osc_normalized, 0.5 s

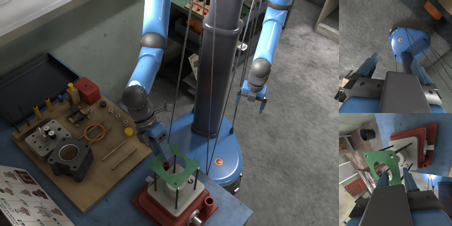R 614 -6 1058, 20 50 -84, -32 -78 -54, 42. L 160 217 900, 0 0 -100, 0 -100 0, 94. Base. Camera 1190 214 2040, -59 -21 -78, -35 94 2

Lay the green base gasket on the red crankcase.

[-0.004, -0.011, -0.009, 0.521, -0.217, 0.007, 0.11, 0.000, 0.000, 0.000, 0.000, 0.000, 0.000, -1.00, 0.000, 0.000, 0.000]
